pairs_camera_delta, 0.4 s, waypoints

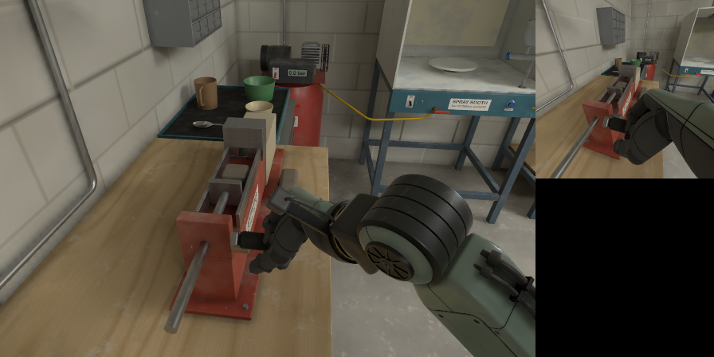R -9 108 498, -56 64 53, 14 -56 82, 0, tips 20 34 148, 25 38 87, 7 60 144, -15 53 135. Camera 565, -1 -83 -55

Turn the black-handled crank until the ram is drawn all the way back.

position x=-1 y=+71 z=+26 rotation rx=-0.8 ry=+0.0 rz=-0.2 thumb thumb_x=+0 thumb_y=+0 thumb_z=+0 index index_x=+0 index_y=+1 index_z=+3 middle middle_x=-2 middle_y=-6 middle_z=-3 ring ring_x=+0 ring_y=+0 ring_z=-1
